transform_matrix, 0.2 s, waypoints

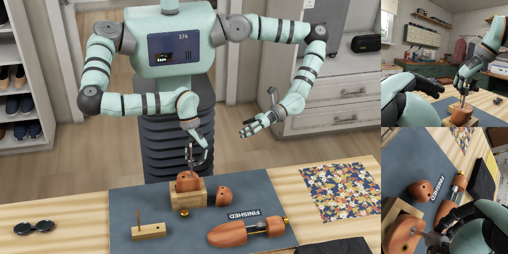R 422 -1 200, 23 -45 -86, 47 83 -30, 14, tips 15 26 104, 21 55 105, 3 51 104. L 328 202 232, -21 -85 -48, -89 37 -28, 81, tips 13 10 103, 18 -89 104, 3 -89 105. Base. Camera 1423 -168 1153, -77 13 -62, 17 98 -1
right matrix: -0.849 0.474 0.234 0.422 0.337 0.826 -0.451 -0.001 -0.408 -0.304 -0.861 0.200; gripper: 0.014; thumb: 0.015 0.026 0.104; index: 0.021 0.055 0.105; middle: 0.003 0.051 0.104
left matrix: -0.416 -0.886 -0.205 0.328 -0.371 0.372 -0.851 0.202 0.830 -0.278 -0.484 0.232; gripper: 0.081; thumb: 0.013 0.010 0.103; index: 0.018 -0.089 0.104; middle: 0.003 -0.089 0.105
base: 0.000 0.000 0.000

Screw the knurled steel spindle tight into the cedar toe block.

right matrix: -0.587 0.810 0.005 0.422 0.701 0.511 -0.497 -0.001 -0.405 -0.288 -0.868 0.199; gripper: 0.000; thumb: 0.014 0.048 0.096; index: 0.018 0.041 0.101; middle: 0.004 0.043 0.101
left matrix: -0.416 -0.886 -0.206 0.328 -0.371 0.372 -0.851 0.202 0.830 -0.277 -0.483 0.232
